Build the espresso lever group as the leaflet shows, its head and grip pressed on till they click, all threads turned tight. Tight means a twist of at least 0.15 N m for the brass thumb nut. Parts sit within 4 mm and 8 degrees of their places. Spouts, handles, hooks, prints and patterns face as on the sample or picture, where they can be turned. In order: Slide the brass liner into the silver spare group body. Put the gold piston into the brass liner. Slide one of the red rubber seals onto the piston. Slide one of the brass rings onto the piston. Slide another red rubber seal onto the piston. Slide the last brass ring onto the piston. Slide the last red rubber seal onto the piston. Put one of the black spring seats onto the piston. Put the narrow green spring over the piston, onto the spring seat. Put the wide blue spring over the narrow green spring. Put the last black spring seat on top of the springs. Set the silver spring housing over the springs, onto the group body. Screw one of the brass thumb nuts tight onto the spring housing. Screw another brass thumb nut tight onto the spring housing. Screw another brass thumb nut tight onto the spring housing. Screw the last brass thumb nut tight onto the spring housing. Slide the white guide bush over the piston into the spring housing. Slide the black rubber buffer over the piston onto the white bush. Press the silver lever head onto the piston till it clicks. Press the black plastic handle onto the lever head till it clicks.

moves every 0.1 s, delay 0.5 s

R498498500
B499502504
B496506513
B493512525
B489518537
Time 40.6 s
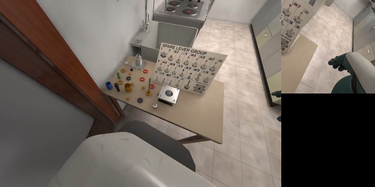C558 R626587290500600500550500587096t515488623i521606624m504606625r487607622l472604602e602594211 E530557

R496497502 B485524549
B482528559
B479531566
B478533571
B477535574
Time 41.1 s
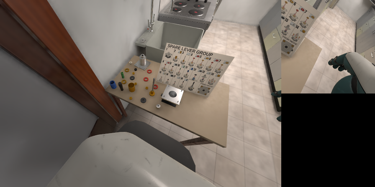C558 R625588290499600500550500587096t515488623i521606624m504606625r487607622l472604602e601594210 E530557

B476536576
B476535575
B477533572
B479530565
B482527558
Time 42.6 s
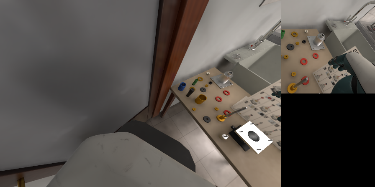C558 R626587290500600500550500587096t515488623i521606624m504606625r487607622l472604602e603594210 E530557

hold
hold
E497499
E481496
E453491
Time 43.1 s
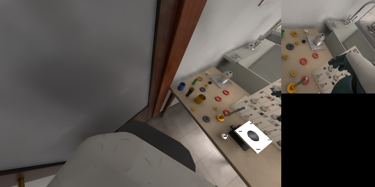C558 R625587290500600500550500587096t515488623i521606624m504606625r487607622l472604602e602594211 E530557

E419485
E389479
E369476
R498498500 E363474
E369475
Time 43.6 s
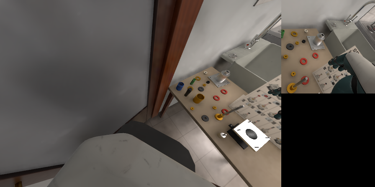C558 R623588295500600500546500589096t515488623i521606624m504606625r487607622l472604602e603594216 E527556

E390479
E420485
hold
hold
hold
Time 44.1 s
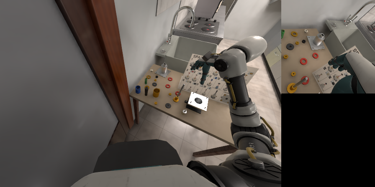C552 R564589358500600500486500599096t515488623i521606624m504606625r487607622l472604602e594596282 E491550

hold
hold
hold
hold
hold
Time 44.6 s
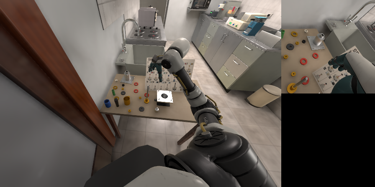C548 R518591374500600500453500588096t515488623i521606624m504606625r487607622l472604602e571597312 E472546

Ri501500500r500495501
Rm501500500r500472499l501485506
Ri502500500m502500500r501440477l505454502
Rr502442452l507437477
Rr505467448l506453454
Rr503492468l504481457
Rr500499492l500499479
Rr500500498l501500496
R495502499500499500500t500509501i501488501m500491500r499500498l501501498
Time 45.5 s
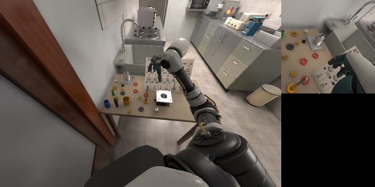C548 R517591374500600500453500588096t515488623i522605624m505606625r485574619l473585609e571597313 E471546

R485512499500495500500t500512501i501485501m500488500
R474523499500491500500t500513501i500487500m500488500r500500498
R464533499501487500500t500511500i500496500m500489500
R458538498501485500500t500506500i500496500m500495500
R457540498501485500500t500504500m500495500
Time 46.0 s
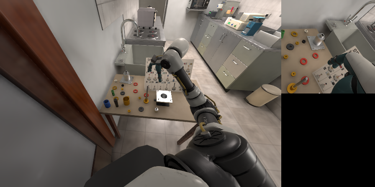C548 R517591374500600500453500588096t515488623i523606624m506606625r490540569l478538562e571597313 E471546

R457540498500485500500t500504500i500496500m500499500l500500499
R459540498500485500500t500501500i500499500m501498500
R459540497501485500500
R459539498501485501500m500499500
R458540498501485501500
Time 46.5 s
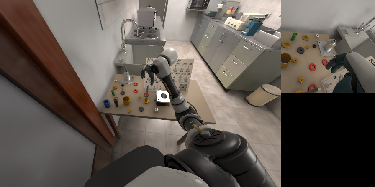C548 R504603374499600500439499579070t515505624i524590625m506590625r490540566l479539560e551612310 E471546

R458539498501485501500
R461536497501486500500
R469528498501489500500l500500501
R479519498501493500500
R490509499
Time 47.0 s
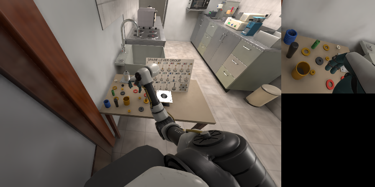C548 R484624374499600500421499561066t515507624i524587625m507588625r490540566l479539559e527622301 E471546

hold
hold
hold
hold
R499498498500499500500
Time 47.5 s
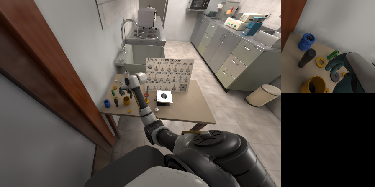C548 R467641374499600501410499543066t515506624i524587625m506588625r490540566l479539560e514623296 E471546

R499497498
R499496498
hold
hold
hold
R501507499
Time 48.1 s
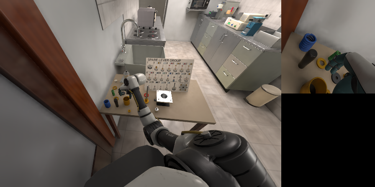C548 R467641374499600501409498543066t515506624i524587625m506588625r490540566l479539560e513623296 E471546

R501515499500501500500
R501519499
R500517499
R500515499
R500513498
R500508498
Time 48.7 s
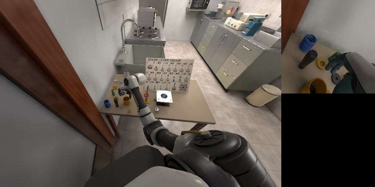C548 R467642373498600501409498542066t515506624i524587625m506588625r490540566l479539560e513623296 E471546

hold
hold
hold
Rt500505500i500495500m500495500
hold
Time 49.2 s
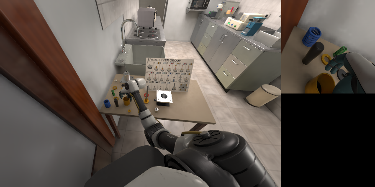C548 R467651373499600500410498543066t515506624i524587625m506588625r490540566l479539560e515624293 E471546

Rt500505500i500495500m500495500
Rt500505500i500495500m500495500
Ri500495500m500495500
Rt500504500i500495500m500499500
Rt500504500i500495500m500501500
R500498499t499500500i500499500m500499500
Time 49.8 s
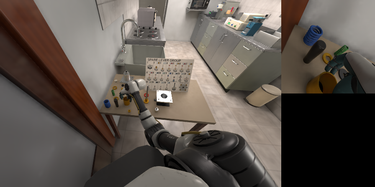C548 R467652373499600501410498543059t515510624i524583625m506584625r490540566l479539560e515625293 E471546

Rt500505499i499497499m500496499r500500499l500500499
Rt501511499i499495499m500493499r500500497l501500497
Rt501515498i499493499m500492498
Rr500500497l501501497
Rt501515498i500492499m500492498r500500497l501500497
Rt501514498r500500497
R500493499r500500497l500500498
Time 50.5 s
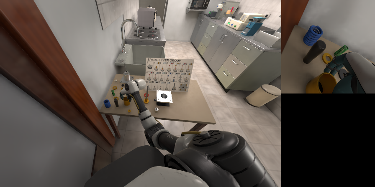C548 R467652373498600501410498543049t515514624i524577625m506580625r490540566l478539560e515625293 E471546

R501483500r500500497l500500498
R506471506501504500500
R514462513500510500500r500501498l500501498
R521457519500515500500
R525455522500517500500
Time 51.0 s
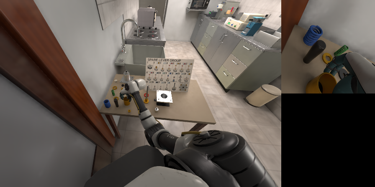C548 R467652373499600501410498543047t515516624i524576625m506579625r490540561l479539555e515625293 E471546

R526455523500518500500t501515498r499501499l500501499
R526454524500519500500
R526454524500519500500
R526454523500518500500r500501499
R528459520500518499500
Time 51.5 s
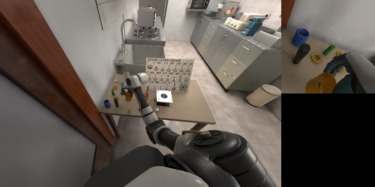C548 R472639378498600501415498553047t515516624i524576625m506578625r491540558l479540552e517622298 E471546

R532466517500519499500
R537477510500520499500
R541489503501520500500
R544502495501520500500
R546514488500519500500
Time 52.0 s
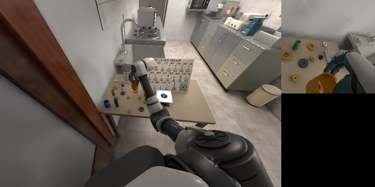C548 R485617390498600501436498577047t515516624i524576625m506578625r490541557l478541551e522614310 E471546

R546521484500518499500
R547524482500517499500
R546524482500516500500
R546525482500517500500
R545525482500517500500
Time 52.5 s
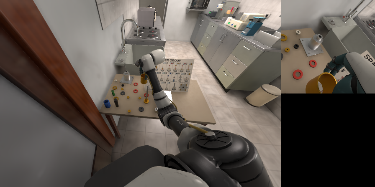C548 R504609395499600502465498594047t515516624i524576625m506578625r490542556l478541551e534612313 E471546

R544524483500517500500
R539521485499515500500
R531516488499512499500
R519509492500507499500
R508503496
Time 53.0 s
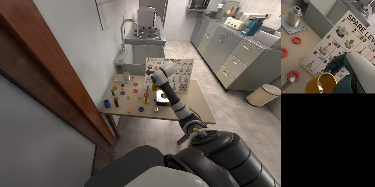C548 R527622387500600502494498600047t515516624i524576625m506578625r490542556l478541551e563614301 E471546

R501499499500501500500
hold
hold
hold
R498500501500500499500
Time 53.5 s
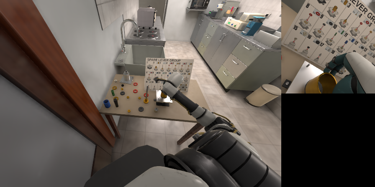C548 R544632381500600501517499599047t515516624i524576625m506578625r490542556l478541551e585603291 E471546

R497503502
R497507501500500499500
R498508500
R499506499
R499502499
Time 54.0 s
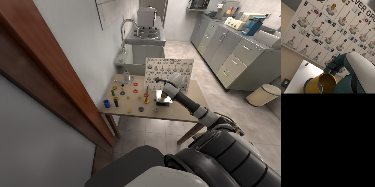C548 R545632380500600501518499598047t515516624i524576625m506578625r490542556l478541551e586602291 E471546

hold
hold
Rt501511498i499494499m500495499r500501500
R500497499t500504500i500498500m500498500
R500491499t500499500i500501500m500501500r500499500
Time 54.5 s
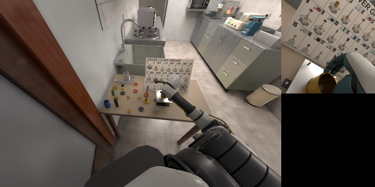C548 R545636381501600501518498598047t515516624i524576625m506578625r490542556l478541551e582608290 E471546

R500484498t500497500i500503500m500503500r500499500
R500485498t500497500i500503500m500503500
Rt500498500m500502500
R499498499i500502500m501500500r500499504l500499501
Ri499502500m500499500l500498505
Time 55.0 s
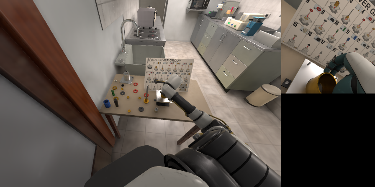C548 R545636381501600501518499598048t516515624i525577625m506579625r490542556l478541551e582608290 E471546

Rr500499507l500499504
Rt500501500l500499503
Rr500500504l500500502
R499498500m500501500
Rr500500502l501500502
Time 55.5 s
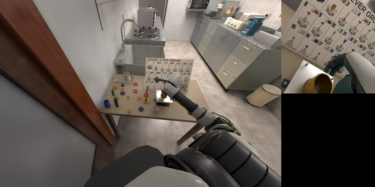C548 R545632381501600501518498598054t515512624i524580625m507581625r490541558l478541552e585604291 E471546

hold
Rl500500502
Rl500500502
hold
Rt500505500i500495500m500495500
hold
Ri500495500m500495500
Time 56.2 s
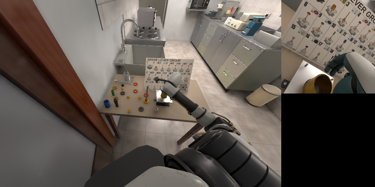C548 R545632381501600501518498598054t515512624i524581625m506582625r490540566l478539559e584604291 E471546

Rt499504500i500495500m500495500
Rt500503500i500499500m500499500
Rt501516497i499492499m500493498r500500498l500500498
Rt500505499i500497499m500497499r499500500l501500500
Rt501515496i499491498m500491498r500501498l500500498
Rt499493501i501503500m500502501r500500501l500500501
Ri501504501
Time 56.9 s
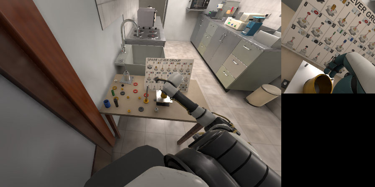C548 R545632381501600501518498598043t515517625i524575625m506576625r490540566l479539560e584604291 E471546

hold
Ri500502501
R498501499
R498505499
R499509499
